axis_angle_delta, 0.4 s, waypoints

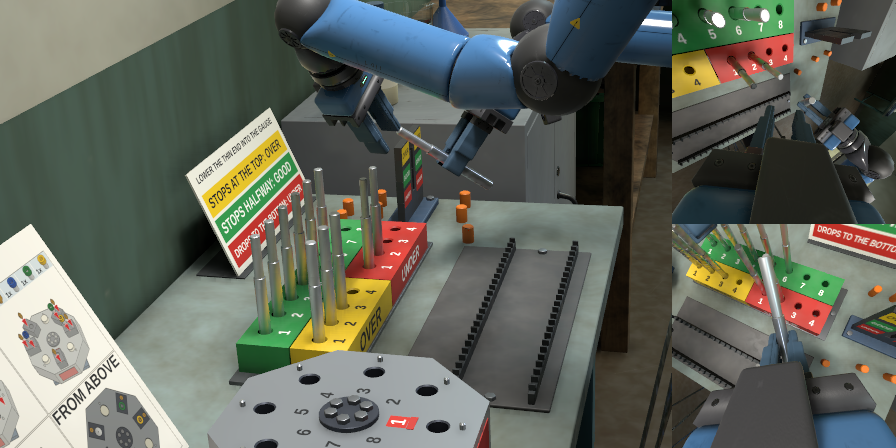R 410 -173 156, 53 32 -79, 48 -88 -3, 14. L 489 -74 231, -28 -50 -82, -30 -77 57, 28. Base. Camera 219 1328 681, 22 -90 -37, -98 -21 -8

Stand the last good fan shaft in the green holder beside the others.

right position: 0.4 3.1 -0.2; rotation: 0.15 -0.77 0.62 9.3; gripper: 0.0
left position: -0.5 -1.7 0.6; rotation: -0.69 0.69 -0.22 5.5
base: 0.0 0.0 0.0
